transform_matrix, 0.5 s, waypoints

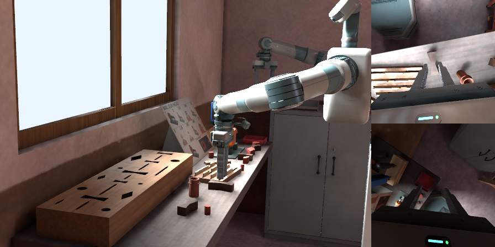R 515 -522 290, 0 0 -100, -87 -50 0, 73. L 438 437 61, 0 0 -100, -5 100 0, 35. Base. Camera -57 2010 528, 37 -91 -17, -92 -38 2
right matrix: 0.500 -0.866 -0.003 0.515 -0.866 -0.500 -0.002 -0.522 0.000 0.004 -1.000 0.290; gripper: 0.073
left matrix: -0.999 -0.052 0.003 0.438 -0.052 0.999 0.003 0.437 -0.003 0.003 -1.000 0.061; gripper: 0.035
base: 0.000 0.000 0.000

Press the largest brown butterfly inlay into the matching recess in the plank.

left matrix: -0.999 -0.043 -0.001 0.438 -0.043 0.999 -0.005 0.439 0.001 -0.005 -1.000 0.032
